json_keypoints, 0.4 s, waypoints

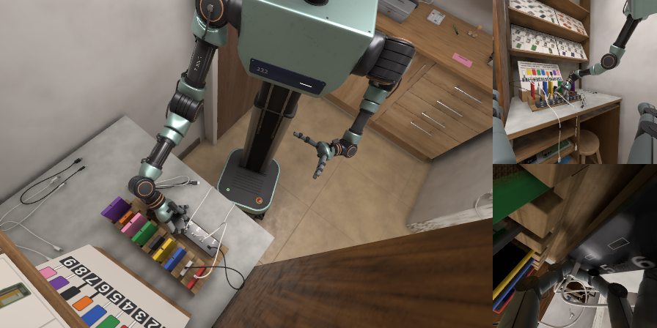R 574 -175 915, 24 66 -72, -88 -17 -45, 47, tips 0 -11 144, 12 103 129, -12 5 141. L 165 170 1046, 56 -80 20, -81 -58 -5, 126, tips 0 96 132, 12 -103 128, -12 -103 128. Base. Camera 687 -5 1848, -44 -3 -90, -31 94 12
{"right": {"points": [545.5, -253.3, 1001.4, 603.6, -168.8, 930.6, 544.4, -180.3, 900.4], "thumb": [0.0, -10.6, 143.8], "index": [11.5, 102.7, 129.1], "middle": [-11.5, 5.3, 141.3]}, "left": {"points": [97.8, 266.7, 1022.1, 105.5, 128.0, 1042.9, 224.4, 212.5, 1049.7], "thumb": [0.0, 96.1, 132.4], "index": [11.5, -103.3, 128.0], "middle": [-11.5, -103.3, 128.0]}, "base": [0.0, 0.0, 0.000]}

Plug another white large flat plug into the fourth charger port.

{"right": {"points": [546.4, -253.9, 1000.8, 603.8, -170.0, 929.1, 546.5, -181.1, 899.9], "thumb": [0.0, -13.2, 143.8], "index": [11.5, 104.4, 127.4], "middle": [-11.5, 17.6, 143.5]}, "left": {"points": [98.3, 266.5, 1022.3, 106.0, 127.7, 1042.9, 225.0, 212.2, 1049.8], "thumb": [0.0, 96.0, 132.5], "index": [11.5, -103.4, 127.9], "middle": [-11.5, -103.4, 127.9]}}
